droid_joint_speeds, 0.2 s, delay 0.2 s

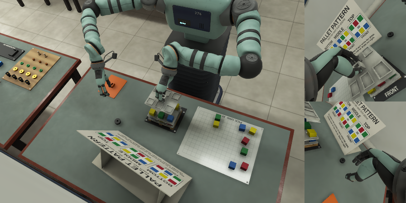R joints 66 76 -54 105 94 -60 46, 560 -249 149, -5 14 -99, 94 33 0, 38, tips 12 13 105, 18 64 105, 3 64 105. L joints 93 41 -71 110 88 -108 123, 512 18 175, 0 0 -100, -100 0 0, 13, tips 12 -27 104, 21 -52 105, 3 -53 104. Torso joints 205. Base. Camera 1018 314 1008, -46 -32 -83, -44 89 -11

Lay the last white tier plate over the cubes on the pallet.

[0.00, 0.00, 0.00, 0.00, 0.00, 0.00, 0.00, 0.52, 0.000, 0.000, 0.000, 0.000, 0.000, 0.000, 0.000, 0.000, 0.000, 0.03, -0.06, -0.11, -0.02, -0.01, -0.13, 0.36, 1.00, 0.000, 0.000, 0.000, 0.000, 0.000, 0.000, 0.000, 0.000, 0.000, 0.000, 0.000, 0.000, 0.00]
